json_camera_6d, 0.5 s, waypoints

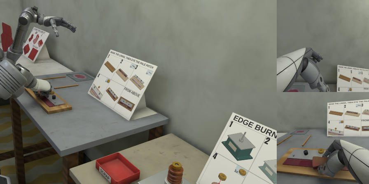R -519 13 1362, -36 55 75, 87 -9 48, 8, tips 16 33 135, 17 66 135, 7 48 73, -11 45 65. L -438 -369 1532, 67 72 -18, -65 44 -62, 104, tips 9 10 133, 25 -112 135, 7 -113 135, -11 -113 131. Camera 558, 9 -94 -34
{"right": {"position": [-0.519, 0.013, 1.362], "rotation": [-0.328, -0.832, 0.447, 0.873, -0.086, 0.480], "gripper": 0.008, "thumb": [0.016, 0.033, 0.135], "index": [0.017, 0.066, 0.135], "middle": [0.007, 0.048, 0.073], "ring": [-0.011, 0.045, 0.065]}, "left": {"position": [-0.438, -0.369, 1.532], "rotation": [0.367, -0.534, -0.762, -0.648, 0.442, -0.621], "gripper": 0.104, "thumb": [0.009, 0.010, 0.133], "index": [0.025, -0.112, 0.135], "middle": [0.007, -0.113, 0.135], "ring": [-0.011, -0.113, 0.131]}}

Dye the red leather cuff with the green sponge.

{"right": {"position": [-0.465, 0.034, 1.301], "rotation": [-0.327, -0.832, 0.448, 0.874, -0.085, 0.479], "gripper": 0.000, "thumb": [0.016, 0.040, 0.133], "index": [0.017, 0.062, 0.134], "middle": [0.007, 0.048, 0.073], "ring": [-0.011, 0.045, 0.064]}, "left": {"position": [-0.437, -0.368, 1.532], "rotation": [0.366, -0.534, -0.762, -0.647, 0.443, -0.621], "gripper": 0.104, "thumb": [0.009, 0.010, 0.133], "index": [0.025, -0.112, 0.135], "middle": [0.007, -0.113, 0.135], "ring": [-0.011, -0.113, 0.131]}}
